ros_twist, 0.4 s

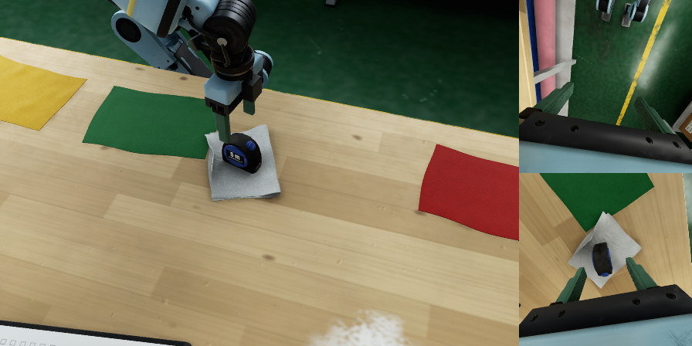R 287 -558 102, 0 -1 -100, 23 97 0, 72. L 431 -31 237, 0 0 -100, 0 100 0, 110. Camera 542 -1205 802, -20 60 -77, 96 30 -2

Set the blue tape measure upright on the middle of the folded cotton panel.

right_twist: {linear: {x: -0.037, y: 0.057, z: 0.087}, angular: {x: -0.01, y: -0.01, z: 0.00}}
right_gripper: {position: 0.075}
left_twist: {linear: {x: 0.000, y: 0.000, z: 0.000}, angular: {x: 0.00, y: 0.00, z: 0.00}}
left_gripper: {position: 0.110}
